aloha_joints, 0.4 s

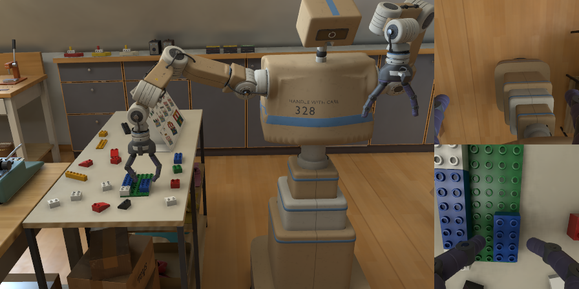R joints -22 116 -3 79 -63 29 -1, 299 -645 44, 0 -1 -100, -5 100 -1, 46, tips 0 -32 146, 0 30 146. L joints 155 -1 -129 77 -73 67 -114, 389 129 292, 0 0 -100, 0 -100 0, 126, tips 0 75 146, 0 -74 147. Torso joints 373. Base. Camera 1535 -359 666, -93 -2 -38, -1 100 -3
[2.705, -0.018, -2.243, 1.347, -1.274, 1.176, -1.985, 1.00, 0.000, 0.075, 0.146, 0.000, -0.074, 0.147, -0.387, 2.033, -0.057, 1.375, -1.092, 0.498, -0.020, 0.36, 0.000, -0.032, 0.146, 0.000, 0.030, 0.146, 0.373, 0.000, 0.000, 0.000]

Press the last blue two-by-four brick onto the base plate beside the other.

[2.705, -0.020, -2.245, 1.345, -1.273, 1.177, -1.986, 1.00, 0.000, 0.075, 0.146, 0.000, -0.074, 0.147, 0.278, 2.030, -0.547, 1.748, -1.180, 0.377, 0.033, 0.44, 0.000, -0.036, 0.146, 0.000, 0.036, 0.147, 0.373, 0.000, 0.000, 0.000]
